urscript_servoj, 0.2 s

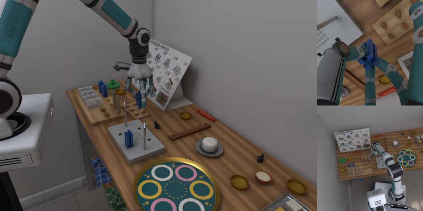R joints -29 23 106 0 50 14, 512 252 964, 1 1 -100, 97 26 2, 20, tips 0 -21 147, 89 -29 145, 10 14 146, -10 13 146, -89 -29 145. Torso joints 665. Base. Camera 340 -638 1416, 24 84 -49, 96 -26 3
servoj([-0.5061, 0.3974, 1.8580, 0.0025, 0.8669, 0.2418])
rq_move(222)
set_thumb([0.000, -0.021, 0.147])
set_index([0.089, -0.029, 0.145])
set_middle([0.010, 0.014, 0.146])
set_ring([-0.010, 0.013, 0.146])
set_little([-0.089, -0.029, 0.145])
set_torso([0.665])
set_base([0.000, 0.000, 0.0000])

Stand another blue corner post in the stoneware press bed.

servoj([-0.4490, 0.3859, 1.8868, -0.0011, 0.8507, 0.1878])
rq_move(246)
set_thumb([0.000, -0.008, 0.140])
set_middle([0.006, 0.004, 0.141])
set_ring([-0.004, 0.002, 0.140])
set_base([0.000, 0.000, 0.0001])
